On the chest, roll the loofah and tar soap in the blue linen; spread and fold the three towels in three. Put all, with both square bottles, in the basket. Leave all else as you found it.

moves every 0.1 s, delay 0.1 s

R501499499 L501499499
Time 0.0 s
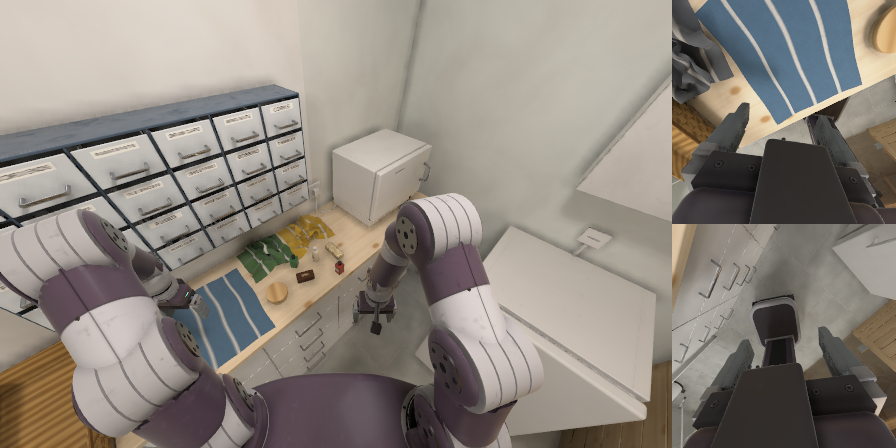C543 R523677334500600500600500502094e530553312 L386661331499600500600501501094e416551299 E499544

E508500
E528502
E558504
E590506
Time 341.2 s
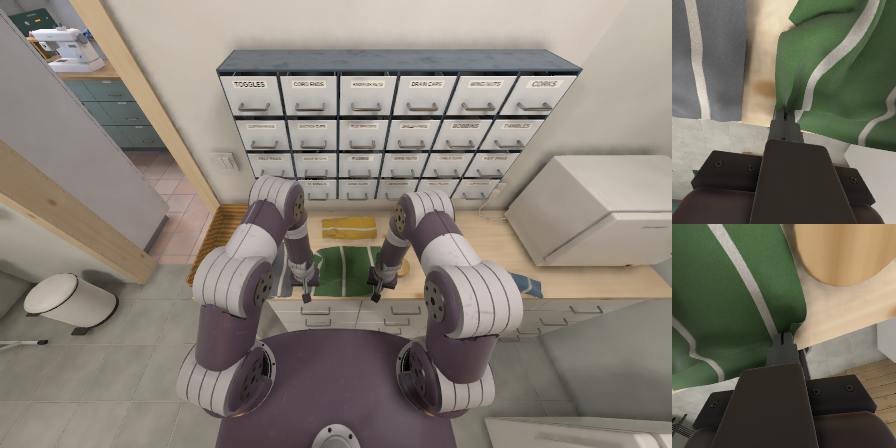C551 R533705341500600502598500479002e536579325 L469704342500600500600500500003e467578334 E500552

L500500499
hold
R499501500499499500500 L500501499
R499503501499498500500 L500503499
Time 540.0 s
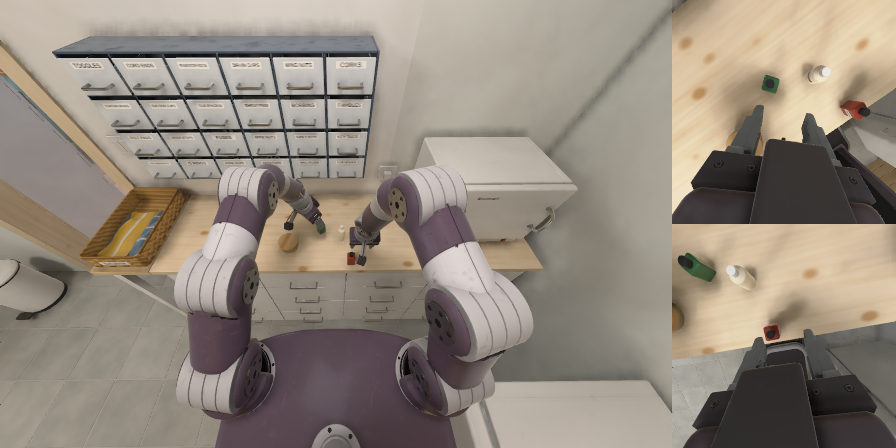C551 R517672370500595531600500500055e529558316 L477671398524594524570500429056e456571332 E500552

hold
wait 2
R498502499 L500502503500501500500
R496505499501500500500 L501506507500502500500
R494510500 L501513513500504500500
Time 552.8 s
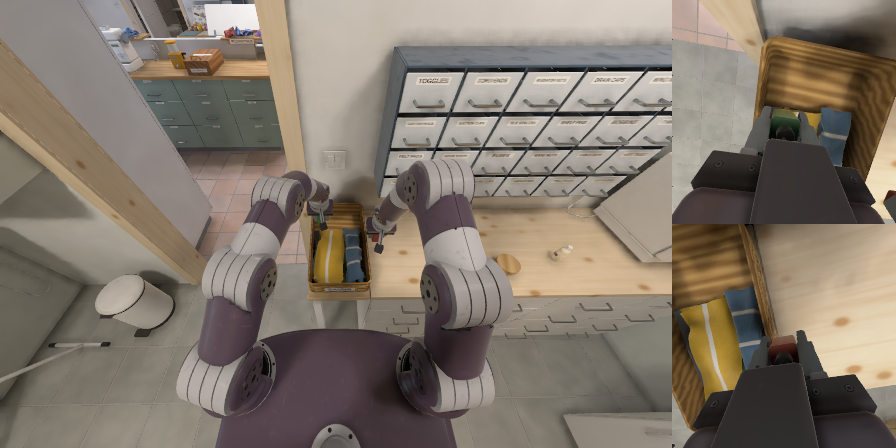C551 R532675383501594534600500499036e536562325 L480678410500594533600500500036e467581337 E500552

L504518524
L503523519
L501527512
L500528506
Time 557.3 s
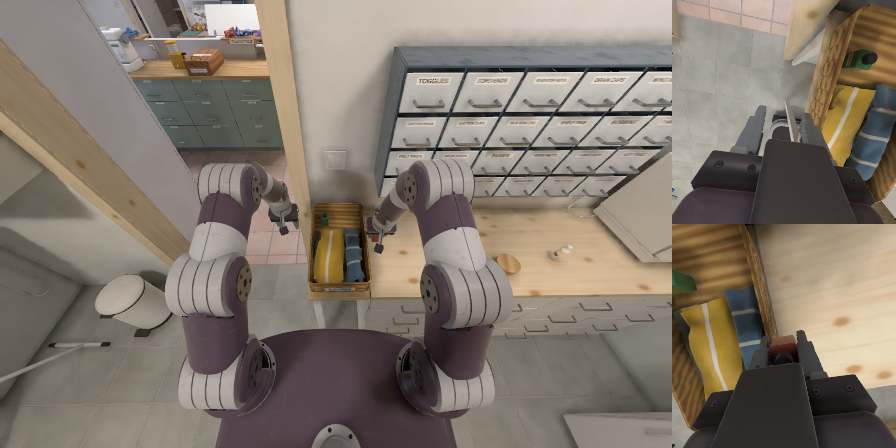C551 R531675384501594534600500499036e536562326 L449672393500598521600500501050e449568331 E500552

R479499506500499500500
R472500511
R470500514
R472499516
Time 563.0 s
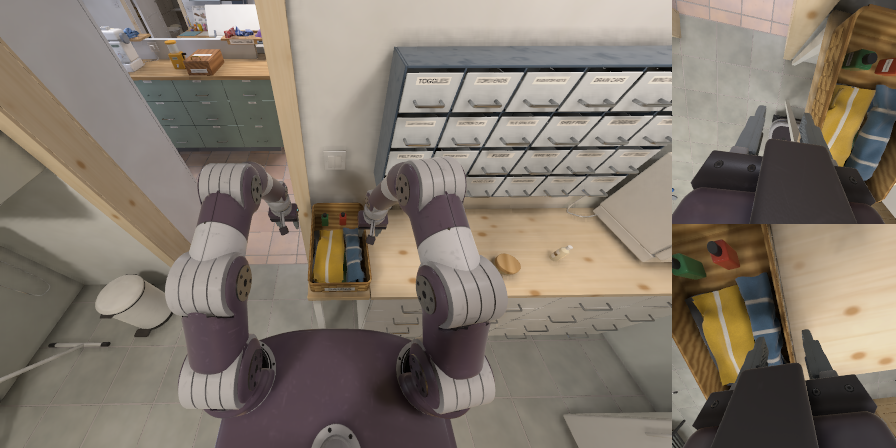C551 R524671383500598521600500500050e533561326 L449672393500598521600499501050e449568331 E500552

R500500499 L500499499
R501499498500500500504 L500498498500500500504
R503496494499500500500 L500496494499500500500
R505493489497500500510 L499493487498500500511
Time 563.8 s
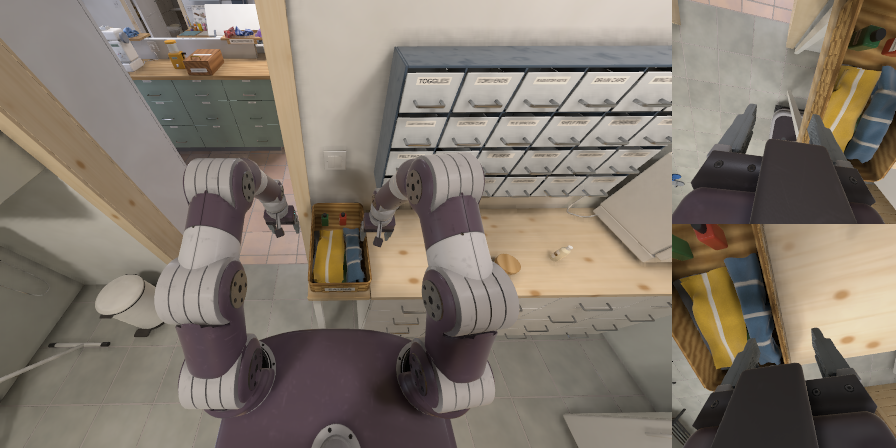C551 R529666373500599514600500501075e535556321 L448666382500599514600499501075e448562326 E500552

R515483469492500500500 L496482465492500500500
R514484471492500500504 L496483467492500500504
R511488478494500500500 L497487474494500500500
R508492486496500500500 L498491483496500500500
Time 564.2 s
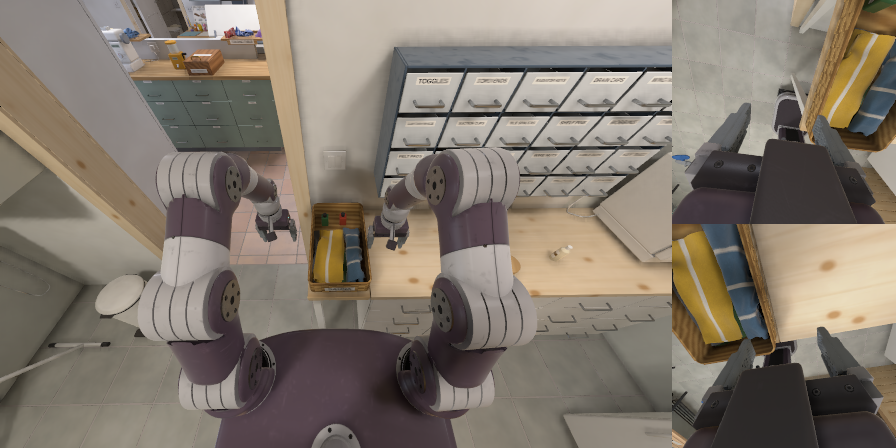C551 R536659361500600503600500501090e539549314 L446659369501600503600499501090e447554319 E500552

R503496493 L499496491497500501500
hold
R500499499
hold
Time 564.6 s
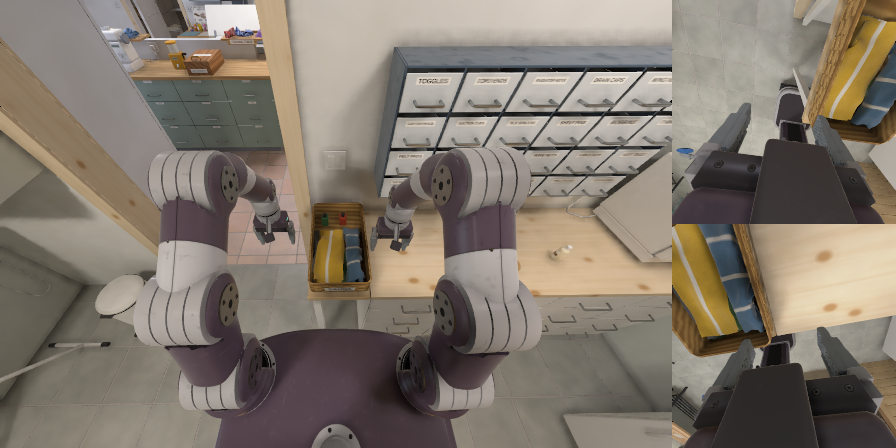C551 R537658359500600500600500501090e540548312 L446658366500600500600500501090e447552317 E500552

hold
hold
hold
hold
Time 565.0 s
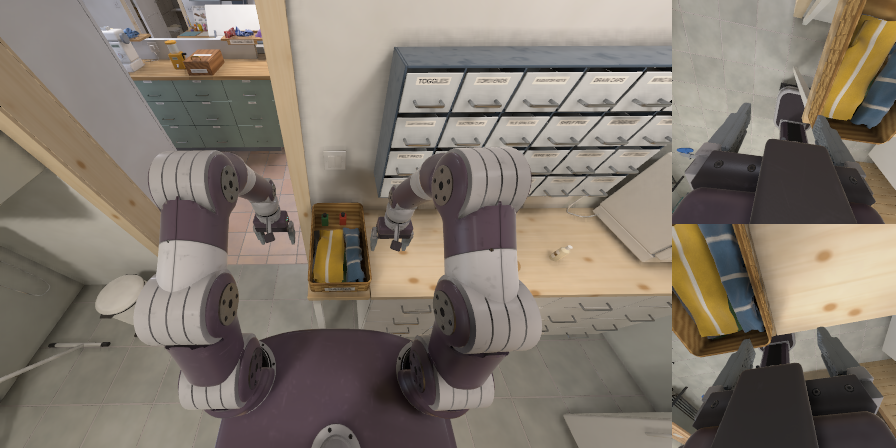C551 R537657359500600500600500501090e540548312 L446658366500600500600500501090e447552317 E500552

hold
hold
hold
hold
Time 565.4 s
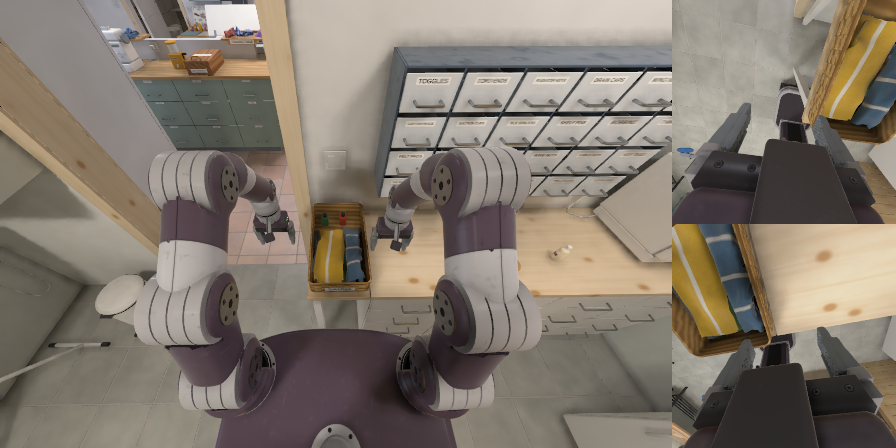C551 R537658359500600500600500501090e540548312 L446658366500600500600500501090e447552317 E500552

hold
hold
hold
hold
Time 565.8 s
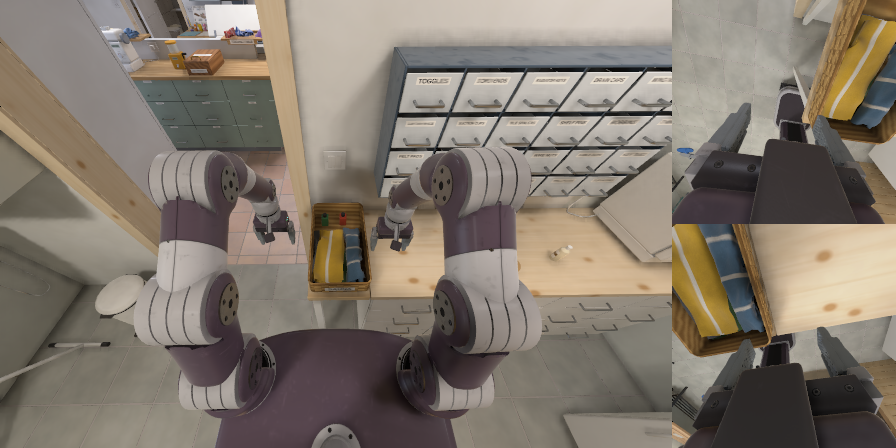C551 R537658359500600500600500501090e540548312 L446658366500600500600500501090e447552317 E500552

done
